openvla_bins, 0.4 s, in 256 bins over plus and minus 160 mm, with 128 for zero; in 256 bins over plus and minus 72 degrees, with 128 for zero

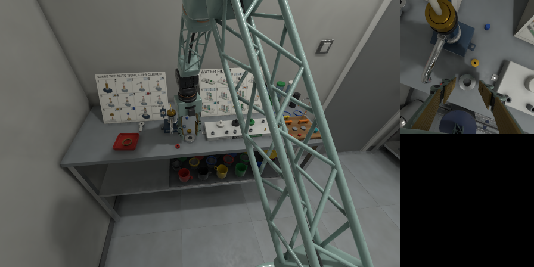R -60 1 989, 0 72 69, 94 -24 25, 74. Camera 737, 0 -72 -69

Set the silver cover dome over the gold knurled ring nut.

128 136 136 128 128 128 108
